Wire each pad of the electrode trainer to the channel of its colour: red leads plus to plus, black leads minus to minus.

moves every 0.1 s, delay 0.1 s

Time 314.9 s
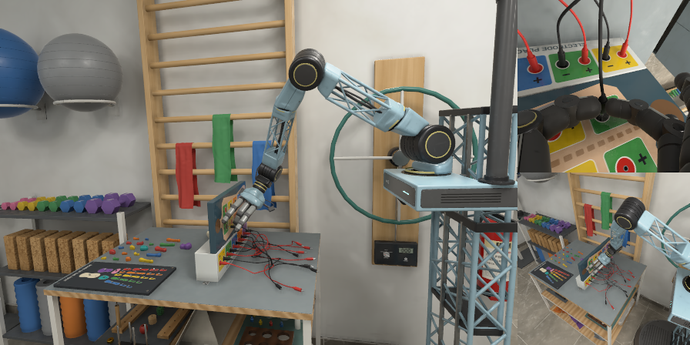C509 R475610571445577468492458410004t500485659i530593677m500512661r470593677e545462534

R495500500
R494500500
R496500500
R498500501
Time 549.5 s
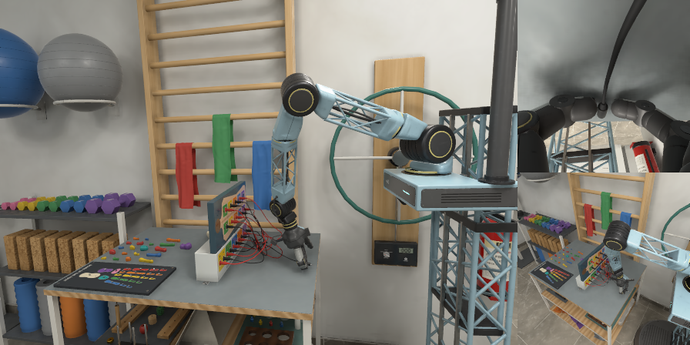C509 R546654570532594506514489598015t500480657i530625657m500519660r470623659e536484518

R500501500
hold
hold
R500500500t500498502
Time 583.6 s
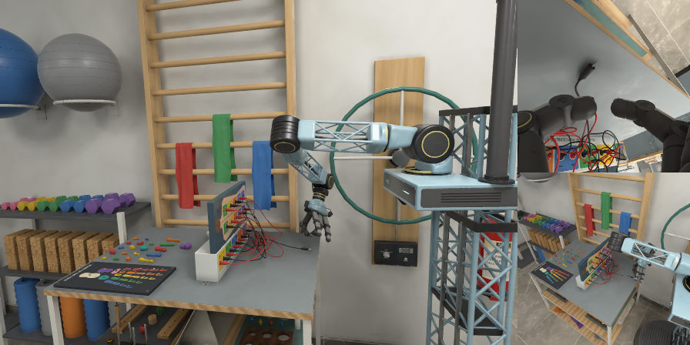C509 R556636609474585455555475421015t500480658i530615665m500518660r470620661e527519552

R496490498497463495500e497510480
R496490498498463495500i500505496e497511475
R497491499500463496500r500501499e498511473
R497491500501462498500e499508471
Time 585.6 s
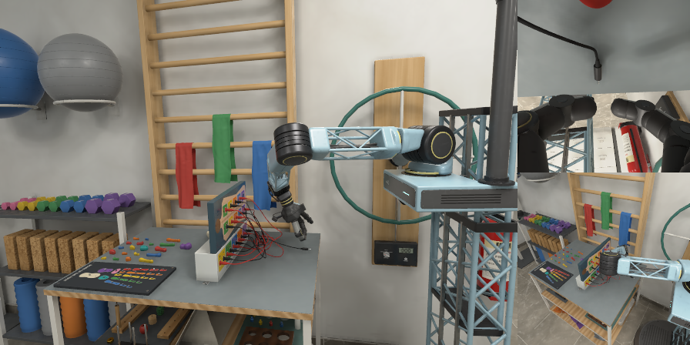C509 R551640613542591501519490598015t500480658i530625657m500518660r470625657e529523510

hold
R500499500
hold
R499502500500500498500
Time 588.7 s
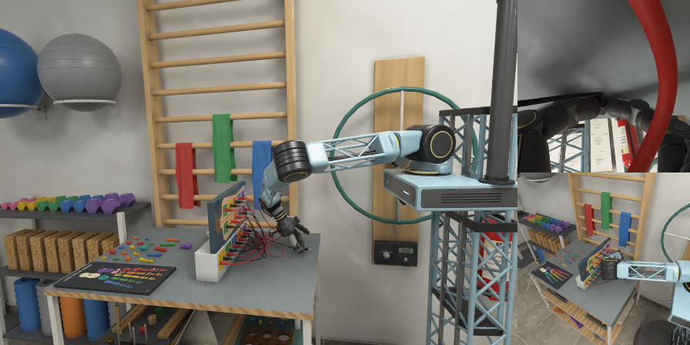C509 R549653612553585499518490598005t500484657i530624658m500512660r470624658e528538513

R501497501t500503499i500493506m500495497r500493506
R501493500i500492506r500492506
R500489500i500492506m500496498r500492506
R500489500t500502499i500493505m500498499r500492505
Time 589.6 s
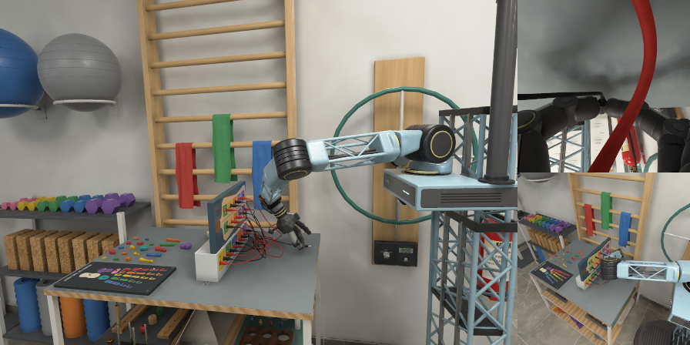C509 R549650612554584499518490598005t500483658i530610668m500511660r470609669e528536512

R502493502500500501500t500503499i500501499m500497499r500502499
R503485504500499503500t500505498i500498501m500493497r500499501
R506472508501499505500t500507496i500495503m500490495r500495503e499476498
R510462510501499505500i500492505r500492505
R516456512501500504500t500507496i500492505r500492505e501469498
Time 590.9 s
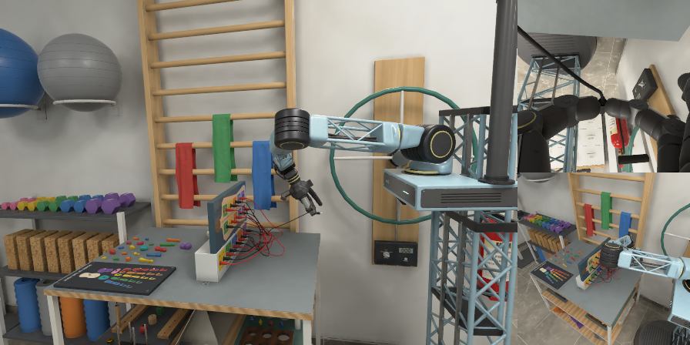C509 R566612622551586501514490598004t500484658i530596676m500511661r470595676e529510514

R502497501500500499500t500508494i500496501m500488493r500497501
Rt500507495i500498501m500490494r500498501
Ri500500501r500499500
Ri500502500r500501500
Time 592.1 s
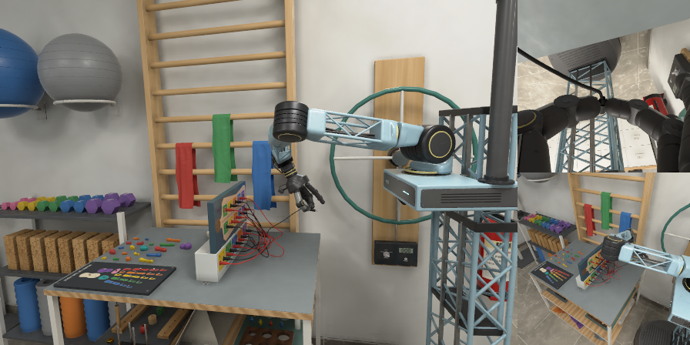C509 R558607617543589482553491584004t500484658i530594677m500511661r470594677e529505521

R476491489502536505500t500516489m500476484e501490512
R478491492502537503500t500518487m500473481e501490511
R478492494501537502500e501491511
R478492496501537501500t500519487m500472481e501492509
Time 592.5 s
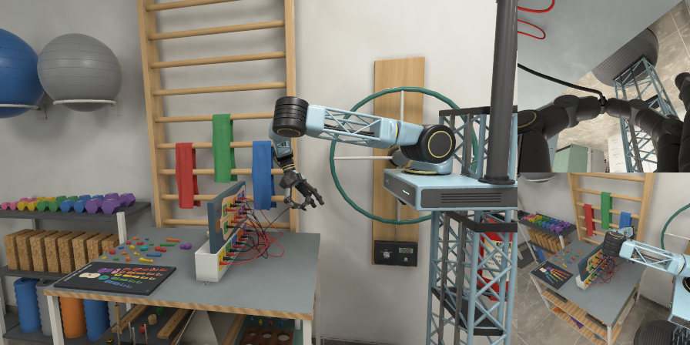C509 R547603612523592467590493542004t500484658i530594677m500512661r470595676e529501527

R479491496501536501500e501493505
R479491496502536501500e502492501
R479492496502536500500e502493496
R478492497501536500500e503491496
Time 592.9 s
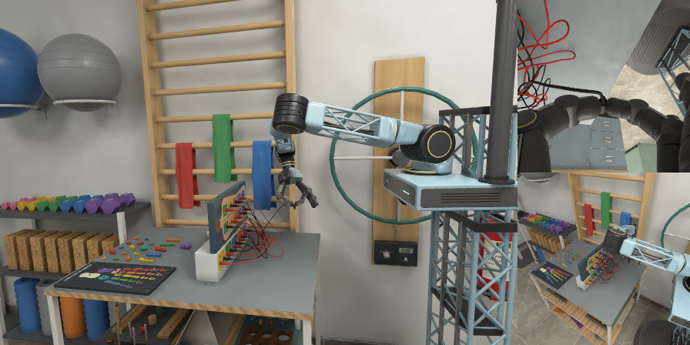C509 R538600611504593463600493493004t500485658i530594677m500512661r470595676e530498527

R478492499499536499500e502492497
R478493503498536499500e502493502
R477493508495536498500e501494509
R477494512493536499500e501493516
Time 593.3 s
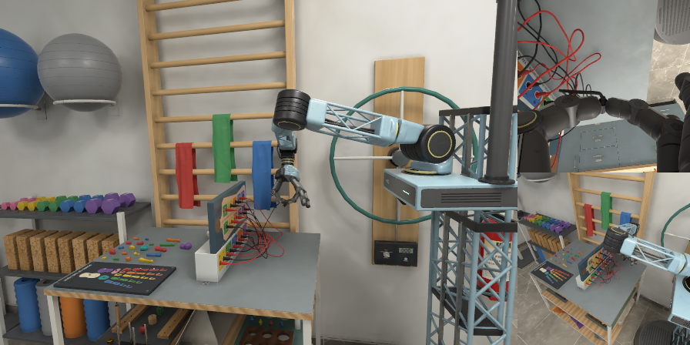C509 R528597611487592464583491446004t500485658i530594677m500512661r470595676e531495527

R477495515491536500500e501492520
R478495516491535501500e501492518
R477495517491535502500
R476495518491535503500
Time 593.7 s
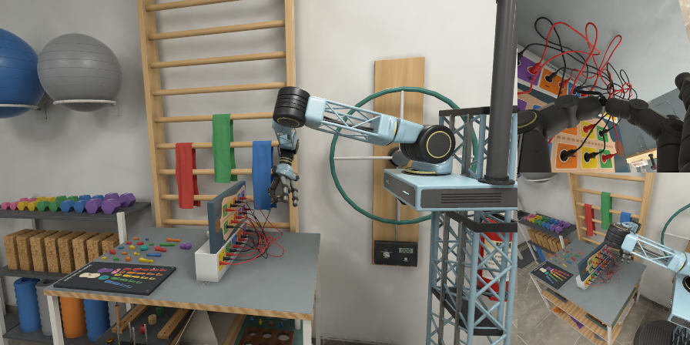C509 R518595617470588464547481414004t500485658i530594677m500512661r470595676e531492535

R474496522491535504500
R471498529492533505500e502494517
R467501531494528506500e501498517
R466504530495521505500e499504517
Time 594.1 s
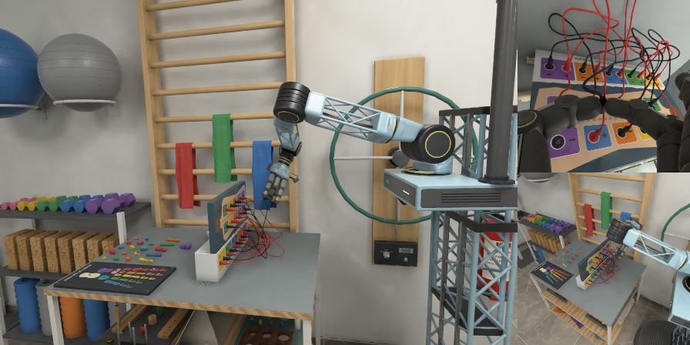C509 R507593627450582473505471404004t500485658i530594677m500512661r470595676e532489542

R470505522497513504500
R478505514499507503500
R487504506501503502500
hold
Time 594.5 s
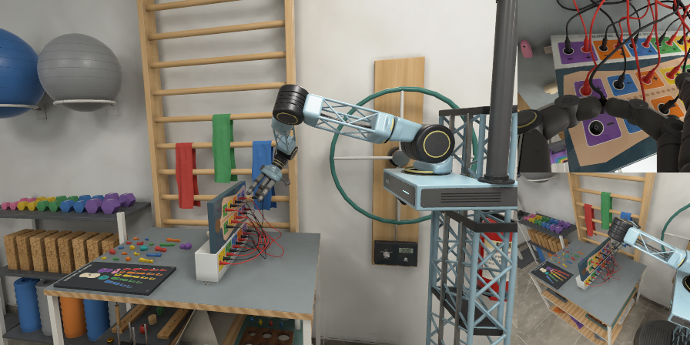C509 R496595635442579478490467406004t500485658i530594677m500512662r470595676e532491546

R499500501t500516489i500499500m500476485r500498501
Rt500512491i500497501m500482489r500495502
Rt500510493m500486492
R500499500500501500500i500499500r500499501
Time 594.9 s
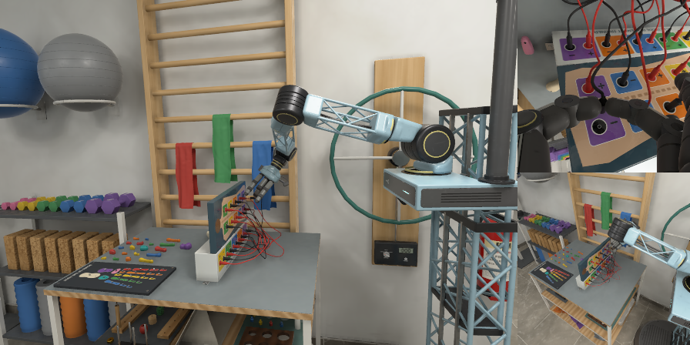C509 R495595635442579479490468406004t500485658i530593677m500512662r470593676e532491546

R497493503500502501500i500501499r500502500
R494488505500503501500
R491489505500503501500
R491495503
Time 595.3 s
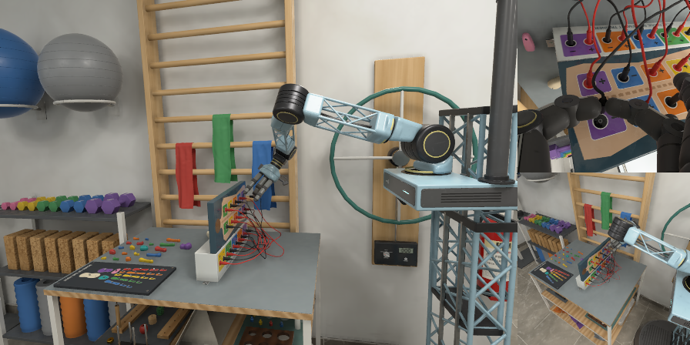C509 R493592637440578481487467406004t500485658i530593677m500512662r470593677e533489545

R492500502i500501500r500501499
R494501501
hold
R499500500
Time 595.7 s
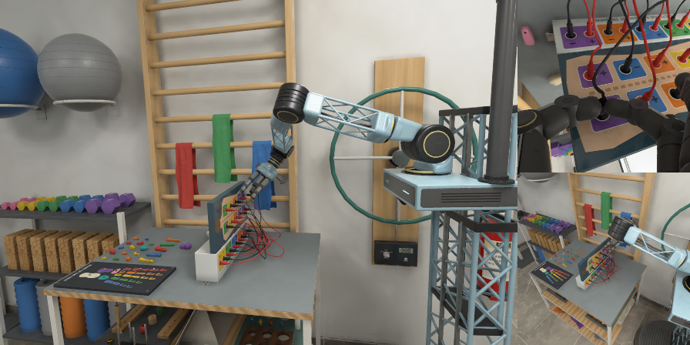C509 R490592638440578481487467406004t500485658i530594677m500512662r470594677e532489545

hold
hold
R498501499
R496501498500499500500
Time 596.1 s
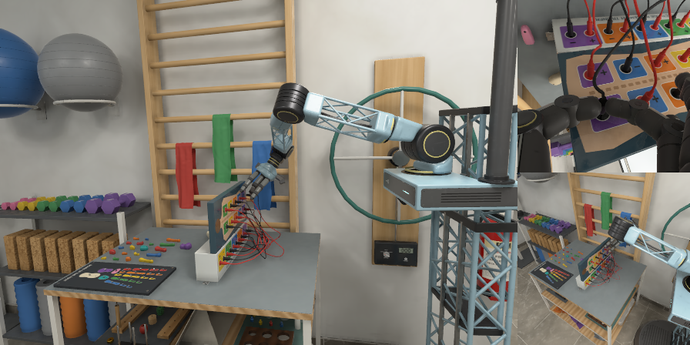C509 R490592638440578482487467406004t500485658i530594677m500512662r470594676e532489546

R495501499
R495500501
Ri500501500m500484491
Rt500512492m500482489
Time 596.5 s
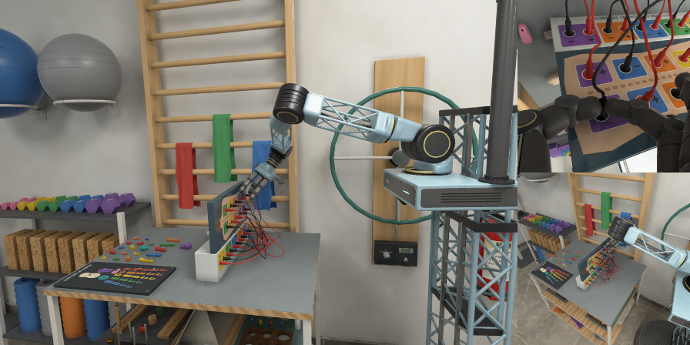C509 R489592637440578481487467406004t500485658i530594677m500512662r470594676e532490546

Rt500514491m500479487
Rt500515490m500476485
Rt500517488m500474482
R499500500t500516489i500499500m500475483
R499500500500501500500t500517488m500473481e499503496
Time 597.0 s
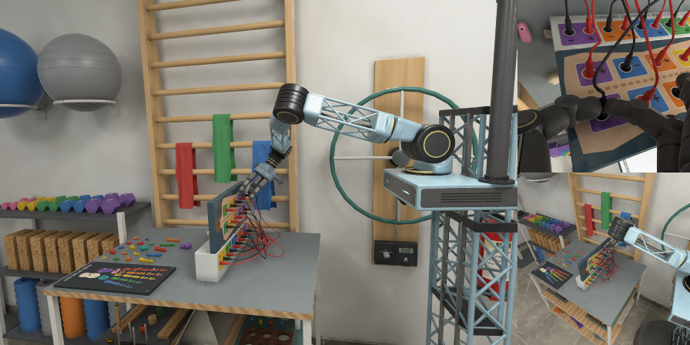C509 R488592637440578481487467406004t500485658i530595677m500512662r470594676e532490546

R498500500t500518487m500472479
hold
R498500500500499500500
R498500499501498501500
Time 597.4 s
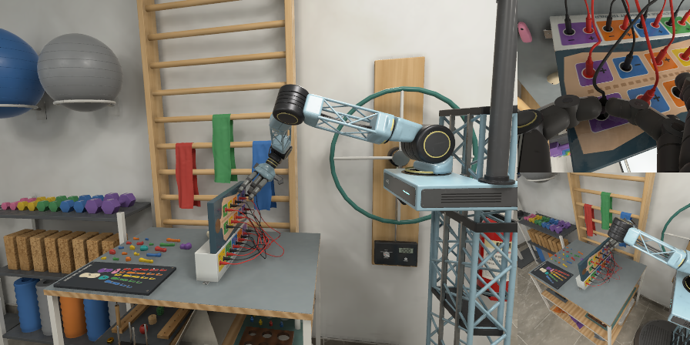C509 R488592637440578481487467406004t500485658i530594677m500512662r470594676e532491545

R498500499501497501500
R498499499500497501500
R497500499
R496500499
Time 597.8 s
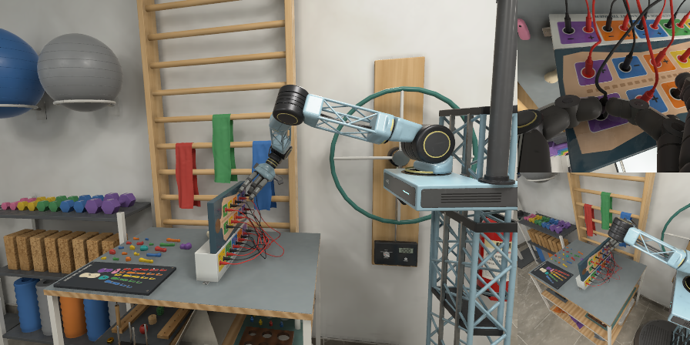C509 R488592637440577480490468406004t500486657i530594677m500512662r470594676e532491546

R495500499
R494500500
R494500500
Rt500517489m500470478
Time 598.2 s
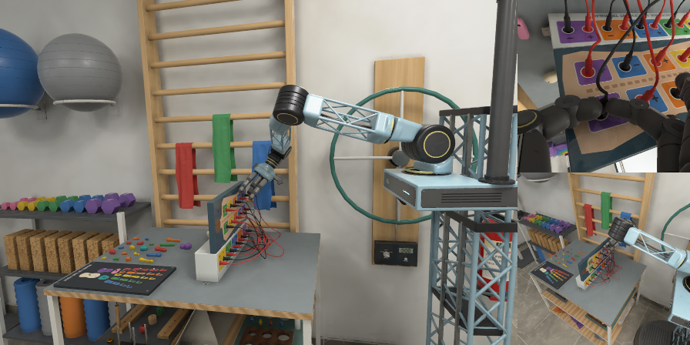C509 R488592637440577479490468406004t500486657i530594677m500513662r470594676e532491546

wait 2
R496500499t500518488m500468475
R497500499t500514491m500474482
Rt500505497m500490495
Rt500499500m500500501
Rm500501500
Rt500499500
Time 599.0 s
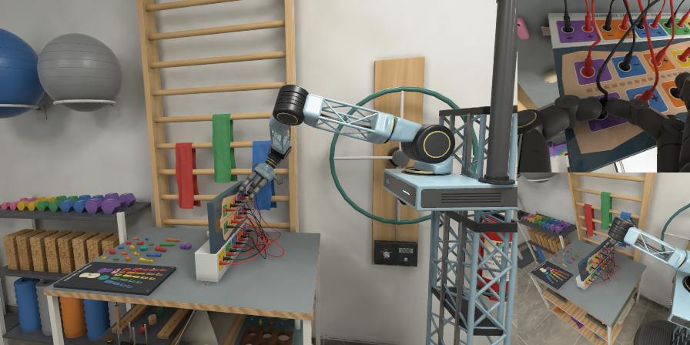C509 R487592637440577479490468406004t500485657i530594677m500512662r470594676e532491546

Rt500499500m500502500
Rt500497500m500504500
Rt500493500i500510495m500508499r500509496
Ri500517491m500505498r500513493
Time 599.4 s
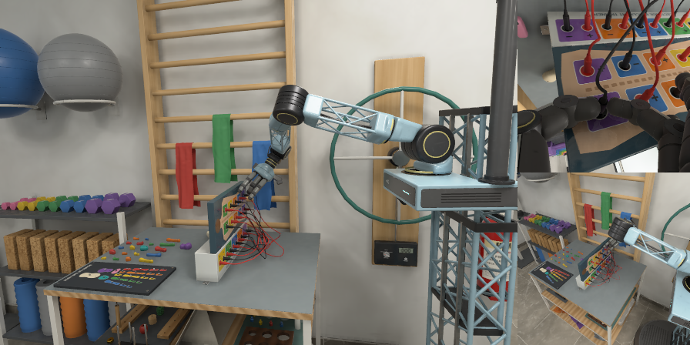C509 R487592637440577479491468406007t500484657i530594677m500514662r470594676e532491546

Rt500497500i500517491m500502498r500526484
R501501499500499499500t500501501i500516490m500499499
R506503498500497494500i500515489r500515489
R510505497499495489500i500512490r500508494
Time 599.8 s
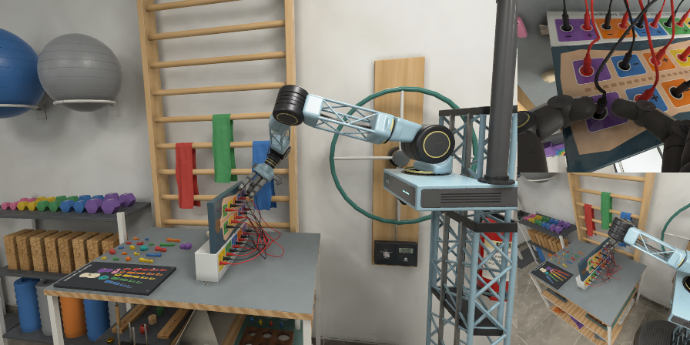C509 R487592637440577479491468406017t500479657i530612667m500519661r470616664e532491546

R508505498499496491500i500508493
R503505499
R500503500500500499500i500502498r500501499
hold
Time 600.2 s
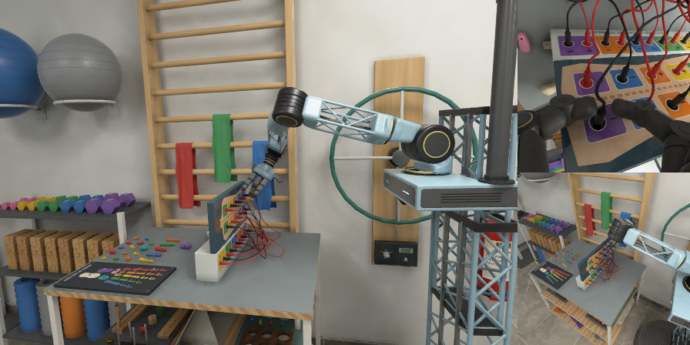C509 R490594636449583475493468406015t500480658i530623658m500518660r470624657e531493546

hold
Rt500502500m500498500
Rt500505500m500495500
Rm500495500
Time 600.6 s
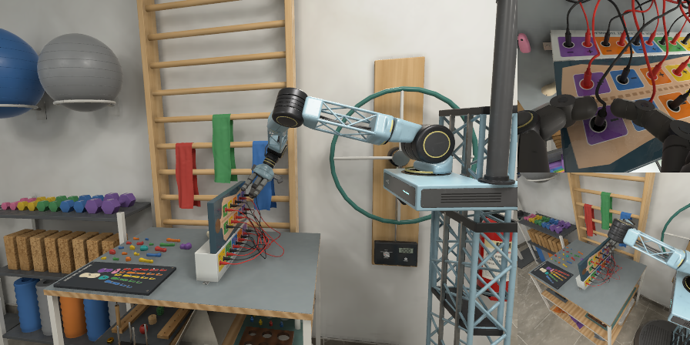C509 R490595636450583476492468406012t500482658i530624657m500517660r470625657e531493546

Rt500504500m500495500
Rt500504500m500494500
Rt500504500m500495500
Rt500504500m500499500
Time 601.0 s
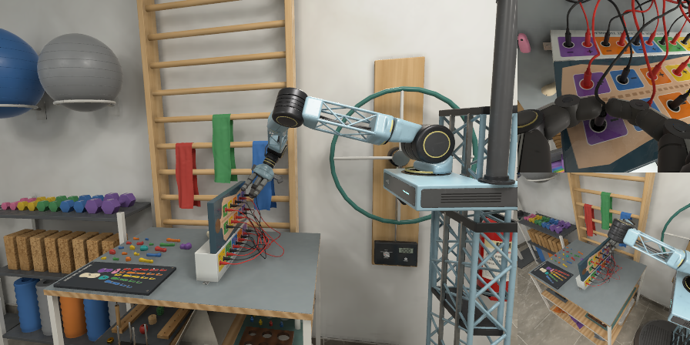C509 R490595636450583476492468406002t500486659i530624657m500511661r470625657e531493546

Rt500507496i500497503m500488493r500497503
Rt500514490i500495504m500476484r500493506
Rt500519485i500493506m500468475
Rt500518487i500492506m500469477r500492506
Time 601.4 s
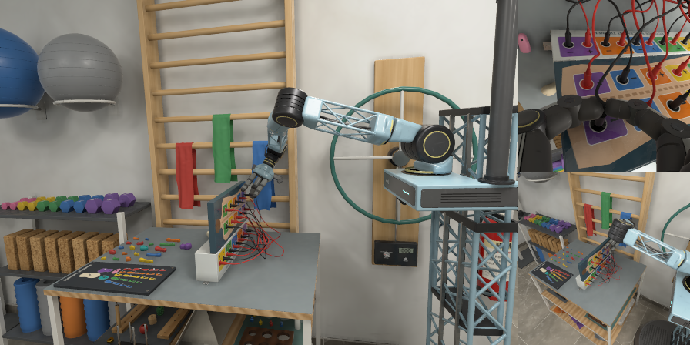C509 R490595636450583476492468406000t500488657i530620660m500509660r470620661e531493546

R497499501i500492506r500492506
R493498502i500492506r500492506
R490498502i500492505r500492505
R486499502i500492505r500492505
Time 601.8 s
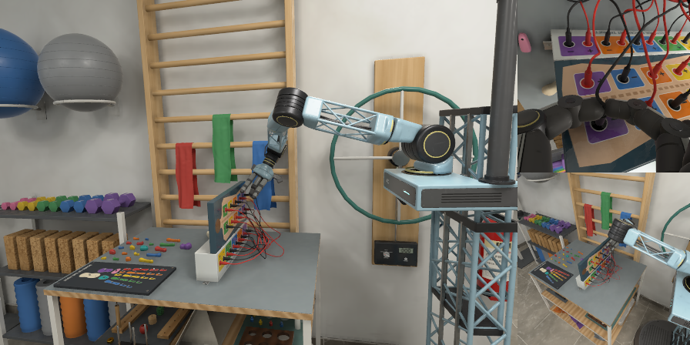C509 R489594637450583476492468406000t500489656i530611667m500510659r470611668e531493547

R485499501i500492505r500492505
R484499501i500492505m500470479r500492505
R484499501i500492505r500492504
Ri500491504
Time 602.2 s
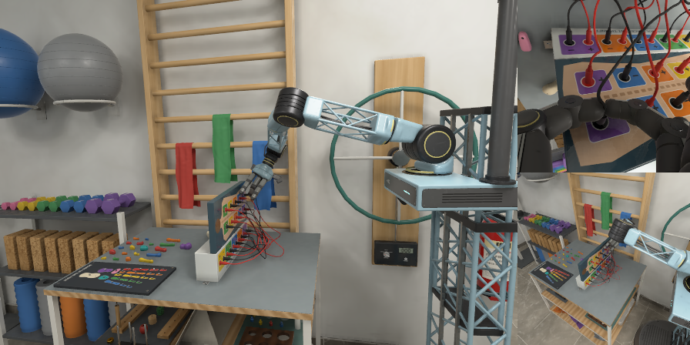C509 R489595637449583476491468406000t500489655i530603672m500510659r470603673e531493547

R489499501
R495499500i500495502r500496502e499503498
R498499499
R500499498
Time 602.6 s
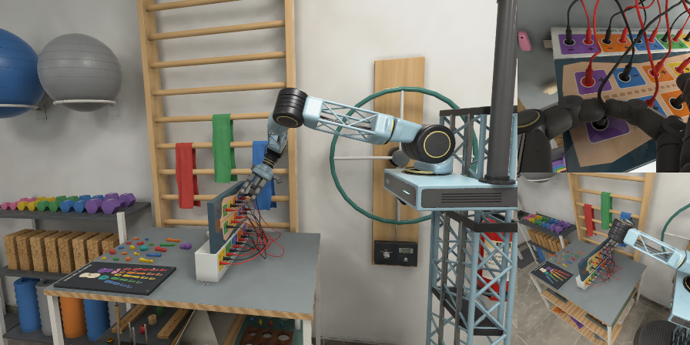C509 R489595637449583476492468406000t500489655i530595676m500510659r470597675e531493547

R500498499
hold
hold
Rt500514491i500503499m500473481r500503498
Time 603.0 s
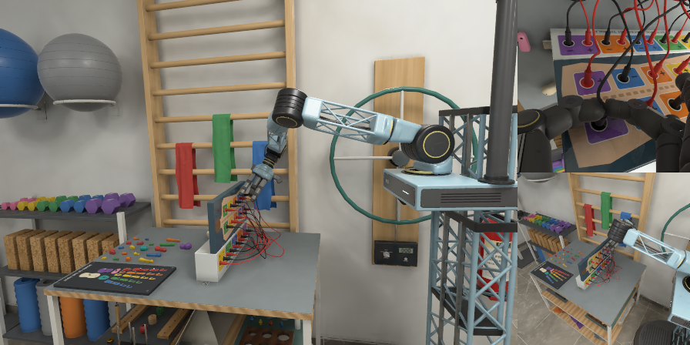C509 R489595636450583476492468406000t500489656i530594676m500510659r470595677e531493546

Rt500506496i500514493m500486490r500514492
Rt500495501i500521488m500502499r500517491
Rt500492502i500517490m500508501r500522486
Rt500491502i500516489m500509500r500518487
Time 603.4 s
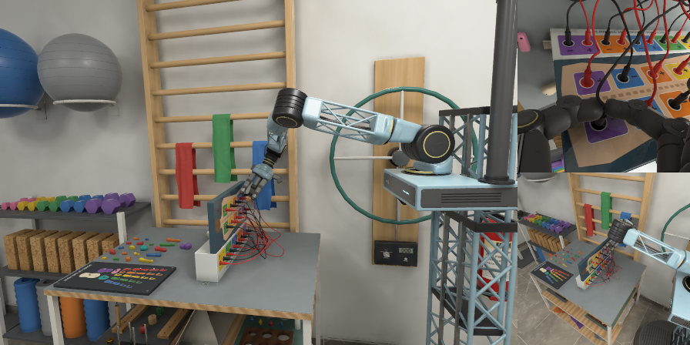C509 R489594636450583476492468406004t500485656i530612667m500512659r470611668e531493546

Rt500492502i500513490m500508501r500513490
Rt500497501m500503500
Rr500503497
R501499500t500501500m500499500r500501499
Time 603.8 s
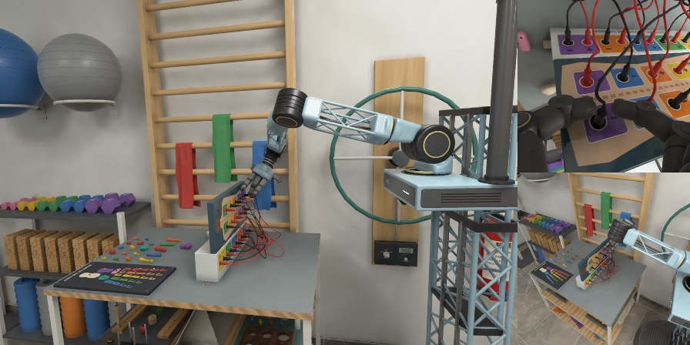C509 R489594636450583476492468406016t500479658i530624658m500519660r470624658e531493546

R502498499
R502498499m500499500
R501500500
R500502501
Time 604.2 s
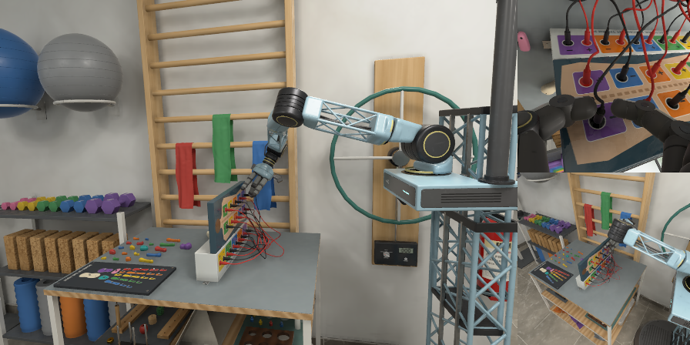C509 R489594636450583476492468406015t500480658i530625657m500518660r470625657e531493546

Rt500503500m500497500
Rt500505500m500495500
hold
Rt500504500m500495500
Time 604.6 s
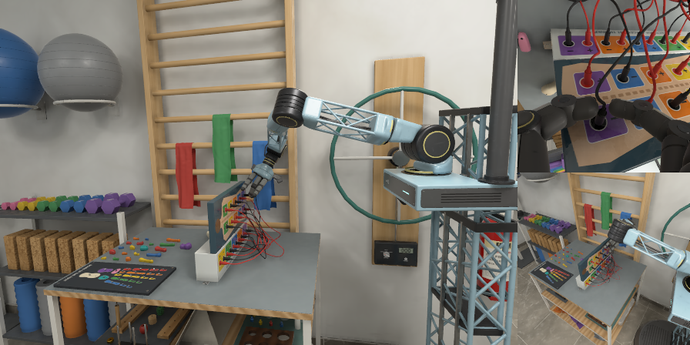C509 R489594636450583476492468406007t500483658i530625657m500514660r470625657e531493546

Rt500504500m500495500
Rm500495500
Rt500504500m500501500
Rt500506496i500498501m500488493r500497503
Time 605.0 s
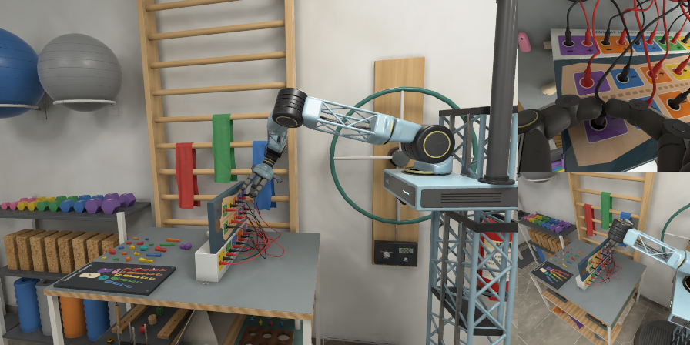C509 R489594636450583476492468406002t500486658i530625657m500511661r470625657e531493546

Rt500514491i500495504m500477485r500493506
Rt500518486i500492507m500469476r500493506
R499500500t500518487i500492506m500470478r500492506
R496500500i500492506r500492506
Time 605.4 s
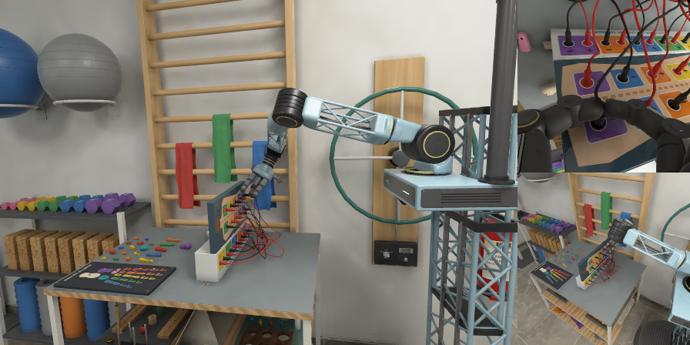C509 R489594636450583476492468406000t500488657i530618663m500510659r470618663e531493546

R493500501i500492506r500492506
R490499502i500492505r500492505
R488500502i500492505r500492505
R488499501i500492505r500492505
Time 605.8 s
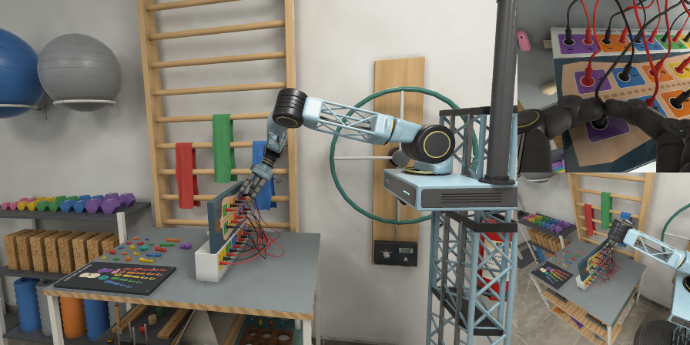C509 R488595637450583476492468406000t500488656i530607670m500510658r470608669e531494547

R487499501t500517489i500492505r500492505
Ri500492504r500492504
R490498501
R495499500
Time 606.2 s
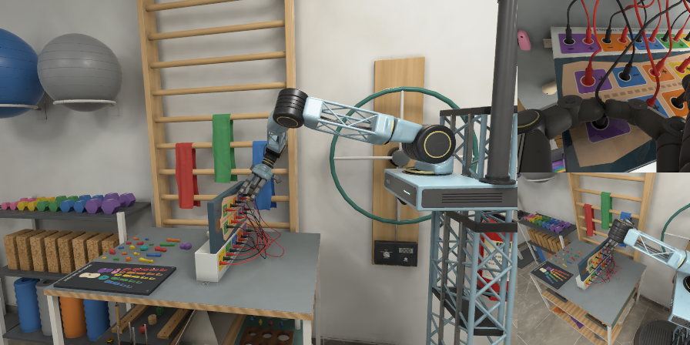C509 R488595637449583476492468406000t500488656i530599675m500510658r470600674e531494547

R499499499i500497501r500496502
R502499499
R502499499
hold
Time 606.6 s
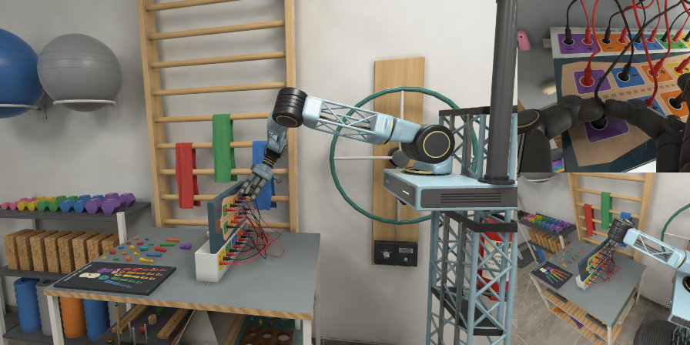C509 R488594636449583476492468406000t500488657i530596676m500510659r470595676e531493546

R501500499
hold
hold
R501499500t500515490i500502499m500474482r500503498
Rt500506495i500513493m500487491r500514492
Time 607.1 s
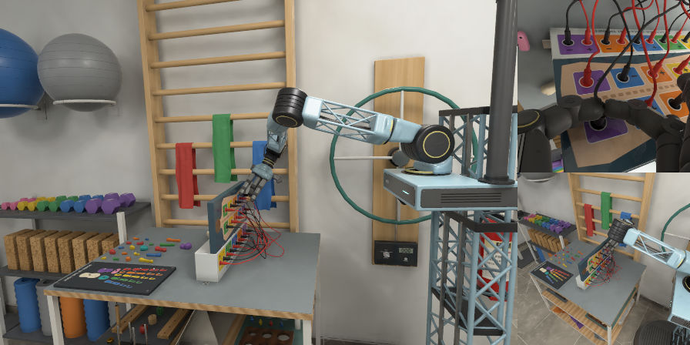C509 R488595636450583476492468406000t500488657i530596676m500510659r470595676e531493546

Rt500495500i500523486m500503499r500522487
Rt500492501i500521487m500509501r500521486
Rt500491501i500516489m500510501r500516489
Ri500510492m500509502r500511491
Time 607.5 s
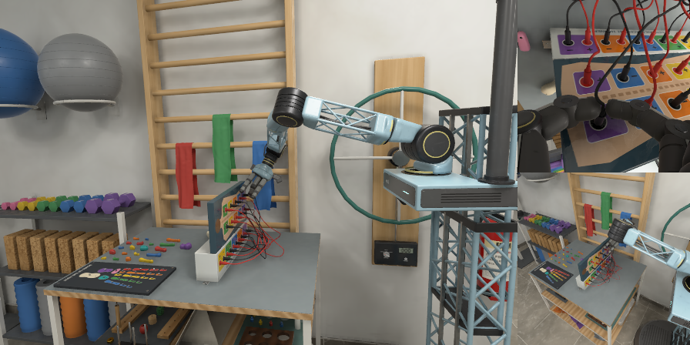C509 R489594636450583476492468406011t500482657i530619662m500516659r470618663e531493547

Rt500497501m500503501
hold
R504497499t500498500m500502500
R510492497t500495500m500505500e501496494
